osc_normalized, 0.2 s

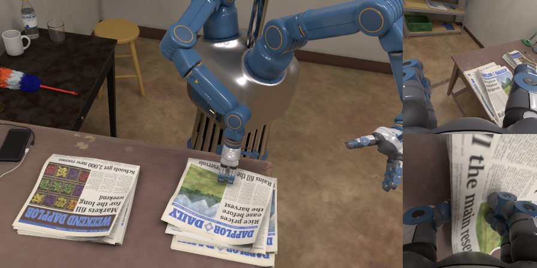R 306 286 792, 15 14 -98, 73 65 21, 35, tips 0 -25 113, 14 31 116, -16 33 117. L 170 649 1091, 95 6 -31, 18 -91 36, 115, tips 0 72 116, 15 -71 117, -15 -71 117. Camera 1031 900 1833, -50 -53 -68, -78 62 10

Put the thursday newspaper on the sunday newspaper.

[0.004, -0.002, -0.003, -0.010, 0.010, -0.001, 0.64, 0.000, -0.004, 0.007, 0.002, 0.009, 0.006, -0.001, 0.002, 0.006, 0.000, 0.000, 0.000, 0.000, 0.000, 0.000, -1.00, 0.000, 0.000, 0.000, 0.000, 0.000, 0.000, 0.000, 0.000, 0.000]
